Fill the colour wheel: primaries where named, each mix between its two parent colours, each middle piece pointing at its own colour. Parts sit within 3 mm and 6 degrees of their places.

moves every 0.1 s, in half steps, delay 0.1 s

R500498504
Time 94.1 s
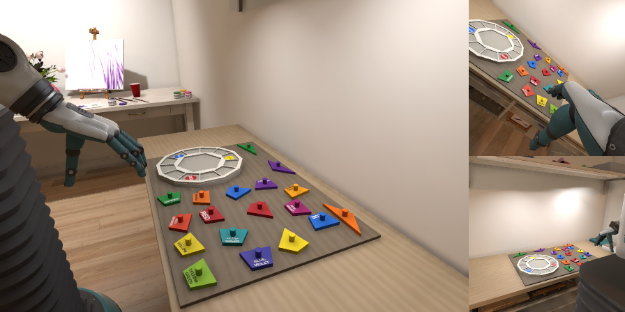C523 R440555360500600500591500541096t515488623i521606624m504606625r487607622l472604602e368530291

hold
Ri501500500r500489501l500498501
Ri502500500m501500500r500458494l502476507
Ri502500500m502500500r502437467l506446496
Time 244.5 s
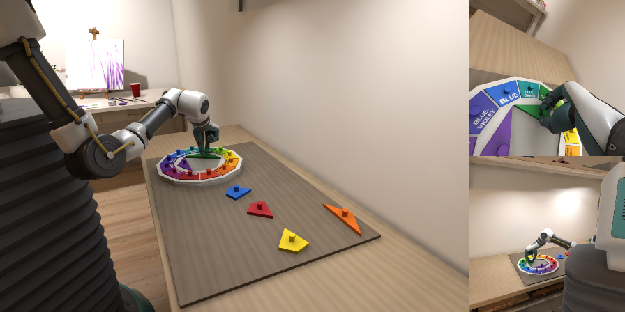C523 R470590474500600504516497599016t515530625i524560626m507560625r490540564l479539558e423557384

R499474499t500498500i500505500r500500502
R499468499l500500502
R505468491500502500500l500500501
R519472479500508500500
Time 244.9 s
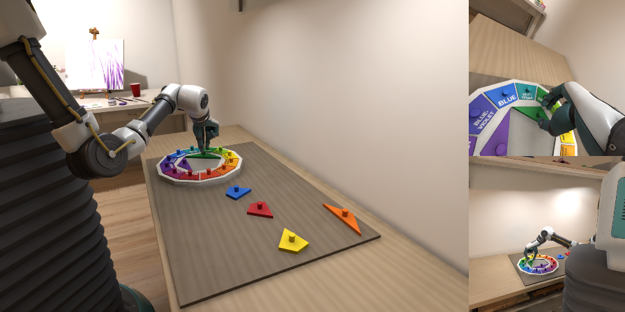C523 R470585473500600504517496599023t515527625i524565626m507565625r490540566l479539559e424556384

R547482451499518501500
R575490424499528501500
R596496401499536501500
R604496392500538500500
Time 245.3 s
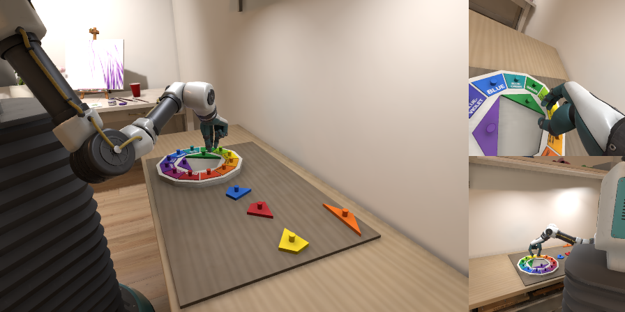C523 R482584461499600503532497595023t515527625i524565626m507565625r490540566l479539559e436550369

R607496389497540500500
R607496389497540500500
R608496390497542500500
R608496390500542500500
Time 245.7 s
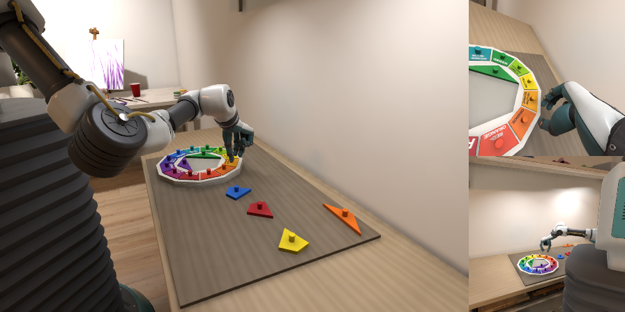C523 R503583440499600502555499583023t515527625i524565626m507565625r490540566l479539559e451530348

R608496390499542499500
R608496390499542499500
R608496390497540500500
R608496390497540500500
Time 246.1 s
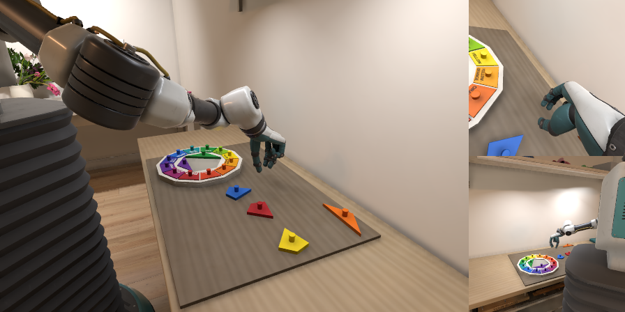C523 R523583420500600502575499566023t515527625i524565626m507565625r490540566l479539559e461508341

R610496389499542499500
R607496389499542499500
R606494391499540499500
R604494392499540499500
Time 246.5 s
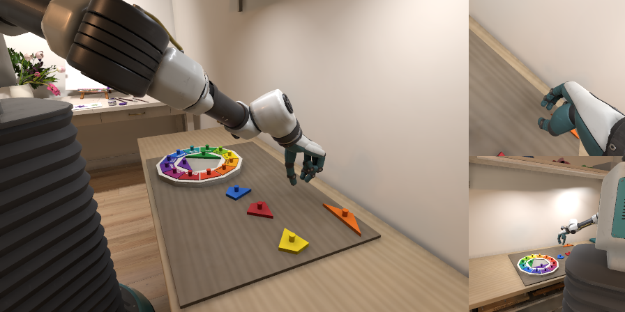C523 R545583399500600501590499544023t515527625i524565626m507565625r490540566l479539559e463503342

R589496405499536499500
R572500422497530500500
R547508448497520500500
R521516474
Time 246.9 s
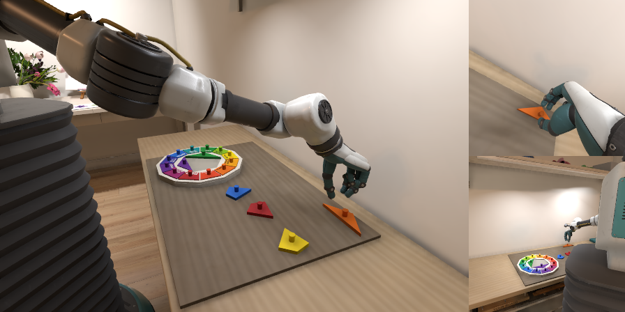C523 R560583383500600500597500525023t515527625i524565626m507565625r490540566l479539559e463512349

R504524493
R497524500
R494520503
R494510503
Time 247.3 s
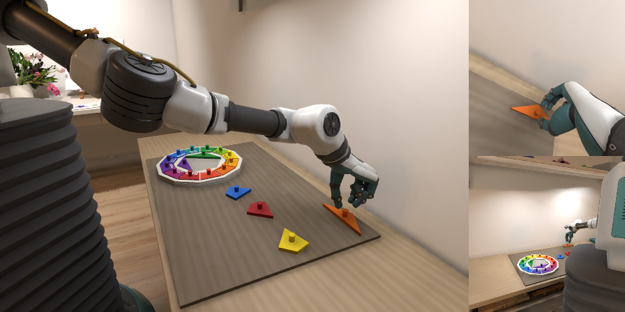C523 R561588382500600500597500524023t515527625i524565626m507565625r490540566l479539559e462518354

hold
hold
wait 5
R493494502
hold
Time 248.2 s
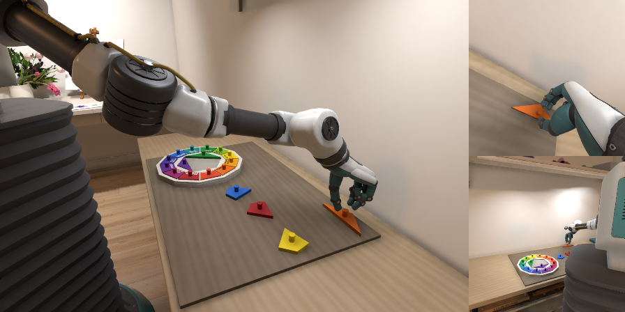C523 R561589382500600500597500524023t515527625i524565626m507565625r490540566l479539559e462519354

hold
R496494499
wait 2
R499508501500502500500
R500520503
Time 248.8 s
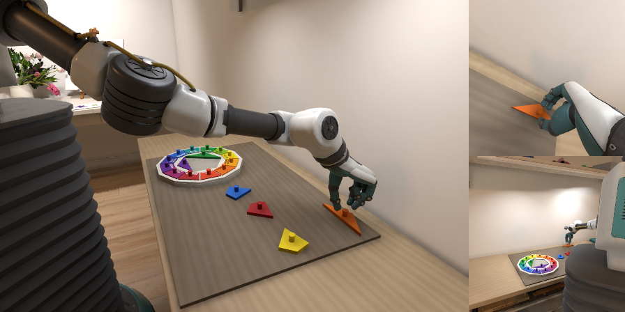C523 R561589382500600500597500524023t515527625i524565626m507565625r490540566l479539559e462519355

R499526504
R499520504t500506500i500493500m500495501
R496510502
R494504500t500506500i500493500m500495500
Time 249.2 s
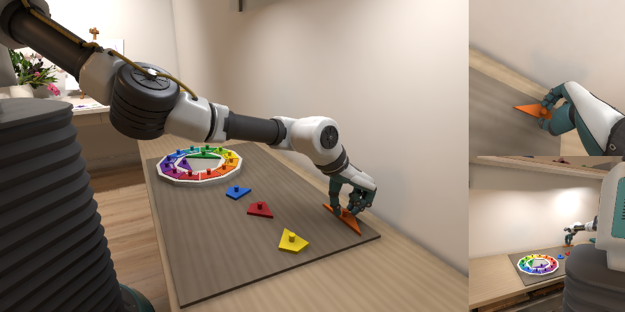C523 R562594383500600500597500523017t515530625i524562626m507563626r490540566l479539559e462523361

R494498500500500500500t500506499i500493499m500493499
R494496500t500505500i500493500
Rt500505500i499493500m500494500
R494494500t501501500i499498499m500499500
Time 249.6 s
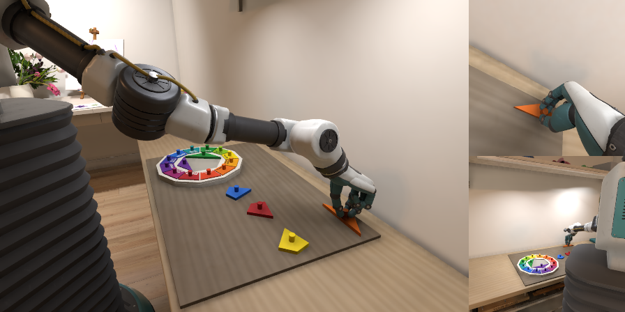C523 R562594383500600500597500523005t514535625i525555627m507556625r490540566l479539559e462523361

R496486499t501502499i499498498r500500499l500500499
R496472499r500500498
R496452499l500501498
R494440500
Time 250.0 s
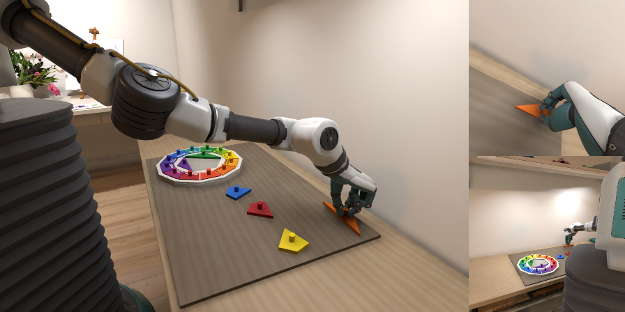C523 R562592383500600500597500523005t515535625i524555626m507556626r491540565l479539559e462520357

R496434499
R496440499
R494458500
hold
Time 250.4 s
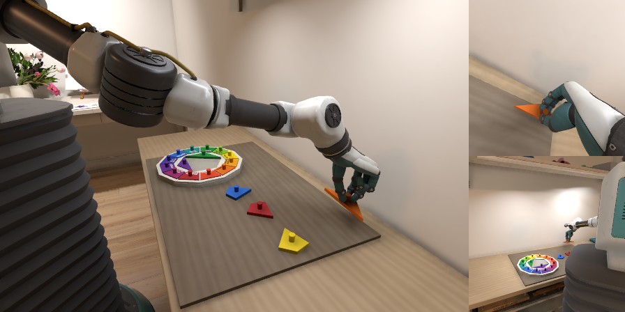C523 R562581382500600500597500523005t515535625i524555626m507556626r491540564l479540557e464511349

hold
hold
B500501499
B499508489
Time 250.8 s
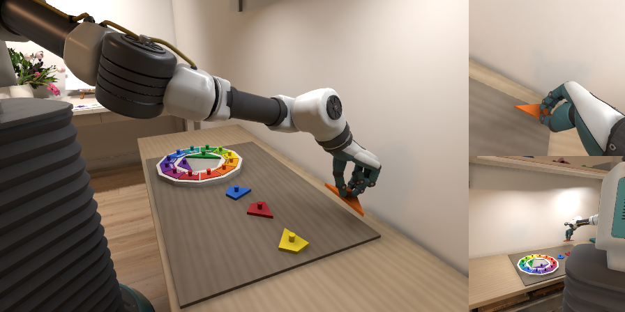C523 R562581382500600500597500523005t515535625i524555626m507556626r491540564l479540557e464511349

B497522472
B495536453
B494545443
B494546442
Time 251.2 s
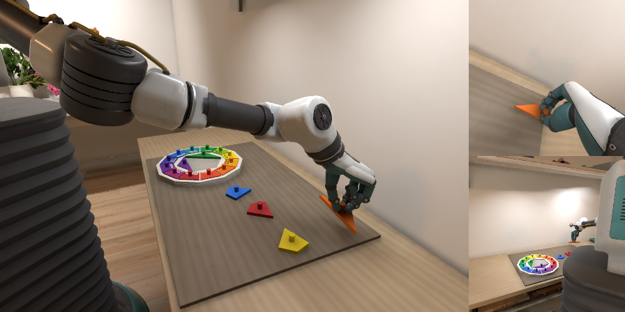C523 R547581364500600500599500512005t515535625i524555626m507556626r491540564l479540557e446510341

B494540450
B496526467
hold
hold
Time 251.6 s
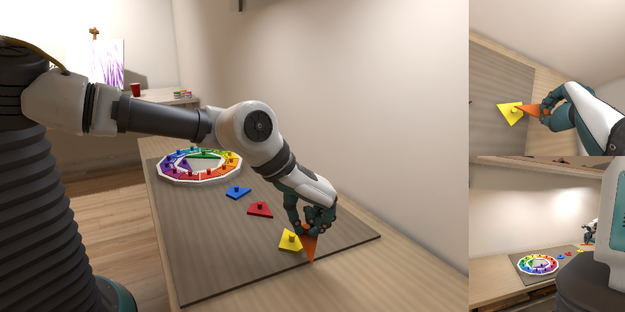C523 R529579348501600500600499502005t515535625i524555626m507556626r491540564l479540557e428512337

hold
R500498500
hold
hold
